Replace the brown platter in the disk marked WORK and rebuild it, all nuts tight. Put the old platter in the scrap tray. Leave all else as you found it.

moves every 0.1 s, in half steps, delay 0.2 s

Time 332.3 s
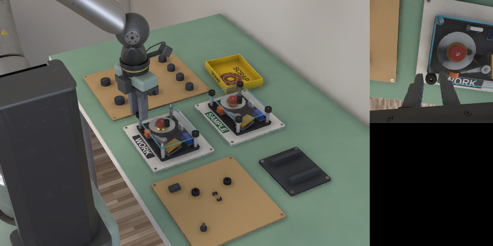C537 R469704527500600500580500439025e400589512

R500500500500382500500
R500500500500382500500e537470484
R500500500500382500500
R500500500498384501500
R500498500498382501500
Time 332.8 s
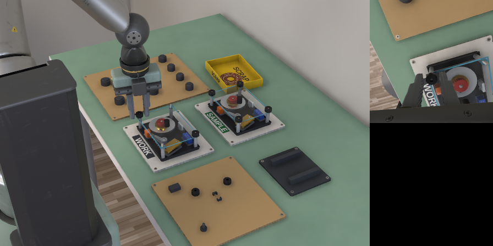C537 R469705527500600500589500546025e410580507

R500500500501382502500
R500500500501382502500
R502500499500382500500
R500500500500382500500
R500500500500384500500
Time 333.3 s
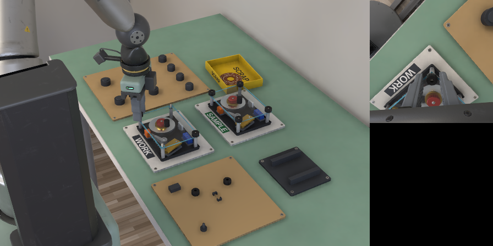C537 R469705527500600500497500600025e423572501

R500498500501384502500
R500500500499384503500e534490482
R500500500500382500500
R498500501500382500500
R500500500500384500500
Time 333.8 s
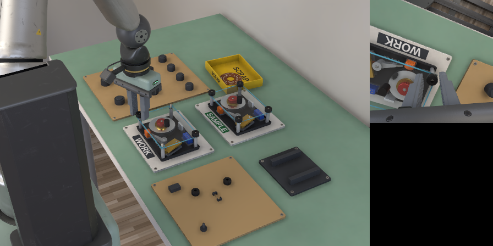C537 R469705527500600500409500541025e434569496

R501500502500384500500
R500500500500384500500
R502500499500382500500
R500500500500382500500
R500500500500384500500
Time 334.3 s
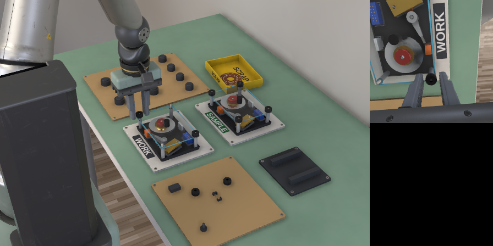C537 R469705527500600500423500436025e443567491

R499500498500384500500
R500500500499382503500e530500488
R500500500498382501500
R500500500500384500500
R500500500501384502500
